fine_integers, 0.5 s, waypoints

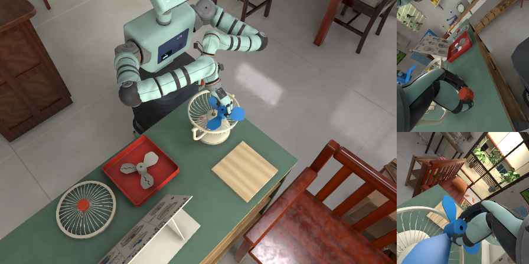R 553 -105 234, 1 0 -100, 100 -7 1, 31, tips 12 15 104, 18 58 105, 3 59 106. L 313 0 121, 0 0 -100, -41 91 0, 24, tips 11 -21 104, 18 -58 106, 3 -59 105. Base. Camera 1000 -688 1230, -38 37 -85, 69 72 1
55343,-10546,23358,22901,21400,184,3064,1180,1530,10446,1841,5815,10501,333,5894,10553,31278,-2,12060,-6536,30681,-14,2419,1135,-2139,10365,1786,-5781,10581,316,-5855,10477,0,0,0

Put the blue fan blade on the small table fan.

49124,-9267,22846,22462,22005,102,1594,1216,3335,10049,1757,4715,10200,329,5095,10331,31311,37,12051,-6539,30670,2,875,1335,-2939,10165,1729,-5029,10445,313,-5519,10372,-23,-55,4
